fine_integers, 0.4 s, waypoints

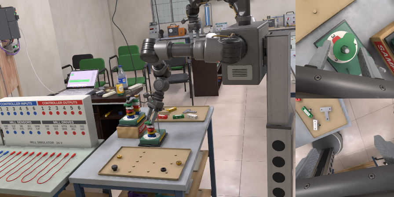R 469 -425 488, 0 0 -100, 0 -100 0, 110. L 546 206 133, 29 34 -90, 76 -65 0, 54. Base. Camera -280 1692 746, 47 -84 -27, -88 -45 -12
46930,-42543,48782,-31409,-3,8,11000,54609,20597,13345,-26157,-12144,-6160,5447,0,0,0

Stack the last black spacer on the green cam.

46932,-42537,48806,-31413,-2,2,11000,54443,20900,16669,-26121,-12267,-6083,5447,1,2,4
